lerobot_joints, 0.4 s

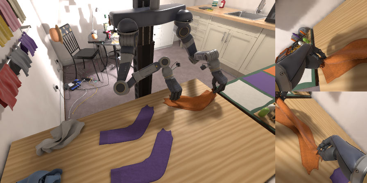R joints 34 43 -90 121 10 -97 63, 395 -39 850, 2 1 -100, 99 11 2, 0, tips 17 49 121, 25 58 126, 5 56 125, -12 51 122, -28 53 109. L joints 68 37 -78 115 20 -84 32, 474 241 851, 3 0 -100, -99 -12 -3, 0, tips 16 -53 120, 30 -54 125, 3 -55 125, -12 -49 122, -27 -51 109. Torso joints 530. Base. Camera 836 -507 1449, -67 31 -67, 44 90 -3
{"right_j1.pos": 33.6, "right_j2.pos": 42.6, "right_j3.pos": -90.3, "right_j4.pos": 121.1, "right_j5.pos": 10.3, "right_j6.pos": -96.7, "right_j7.pos": 62.7, "right_grip.pos": 0, "right_thumb_x.pos": 17.0, "right_thumb_y.pos": 48.7, "right_thumb_z.pos": 121.1, "right_index_x.pos": 24.8, "right_index_y.pos": 57.9, "right_index_z.pos": 125.8, "right_middle_x.pos": 4.6, "right_middle_y.pos": 56.2, "right_middle_z.pos": 125.2, "right_ring_x.pos": -12.2, "right_ring_y.pos": 50.9, "right_ring_z.pos": 122.0, "right_little_x.pos": -27.8, "right_little_y.pos": 52.7, "right_little_z.pos": 109.1, "left_j1.pos": 67.7, "left_j2.pos": 36.8, "left_j3.pos": -78.1, "left_j4.pos": 115.0, "left_j5.pos": 19.6, "left_j6.pos": -84.0, "left_j7.pos": 31.6, "left_grip.pos": 0, "left_thumb_x.pos": 15.5, "left_thumb_y.pos": -52.8, "left_thumb_z.pos": 119.7, "left_index_x.pos": 29.8, "left_index_y.pos": -53.8, "left_index_z.pos": 125.3, "left_middle_x.pos": 2.5, "left_middle_y.pos": -55.0, "left_middle_z.pos": 124.8, "left_ring_x.pos": -12.1, "left_ring_y.pos": -49.3, "left_ring_z.pos": 121.6, "left_little_x.pos": -27.1, "left_little_y.pos": -50.9, "left_little_z.pos": 109.1, "t1.pos": 529.7, "forward.pos": 0.0, "left.pos": 0.0, "turn_left.pos": 0.0}

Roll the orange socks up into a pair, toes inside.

{"right_j1.pos": 37.9, "right_j2.pos": 40.1, "right_j3.pos": -97.2, "right_j4.pos": 122.1, "right_j5.pos": 6.6, "right_j6.pos": -94.4, "right_j7.pos": 63.4, "right_grip.pos": 0, "right_thumb_x.pos": 19.6, "right_thumb_y.pos": 72.3, "right_thumb_z.pos": 106.9, "right_index_x.pos": 19.4, "right_index_y.pos": 38.6, "right_index_z.pos": 117.3, "right_middle_x.pos": 5.0, "right_middle_y.pos": 45.9, "right_middle_z.pos": 120.0, "right_ring_x.pos": -12.2, "right_ring_y.pos": 51.5, "right_ring_z.pos": 122.0, "right_little_x.pos": -27.7, "right_little_y.pos": 52.7, "right_little_z.pos": 109.2, "left_j1.pos": 75.4, "left_j2.pos": 31.5, "left_j3.pos": -85.1, "left_j4.pos": 117.5, "left_j5.pos": 14.8, "left_j6.pos": -82.5, "left_j7.pos": 29.9, "left_grip.pos": 0, "left_thumb_x.pos": 19.1, "left_thumb_y.pos": -73.9, "left_thumb_z.pos": 106.8, "left_index_x.pos": 19.9, "left_index_y.pos": -37.0, "left_index_z.pos": 117.4, "left_middle_x.pos": 4.2, "left_middle_y.pos": -45.2, "left_middle_z.pos": 119.9, "left_ring_x.pos": -12.2, "left_ring_y.pos": -49.3, "left_ring_z.pos": 121.6, "left_little_x.pos": -27.0, "left_little_y.pos": -50.9, "left_little_z.pos": 109.1, "t1.pos": 529.7, "forward.pos": -0.2, "left.pos": -0.2, "turn_left.pos": 0.0}
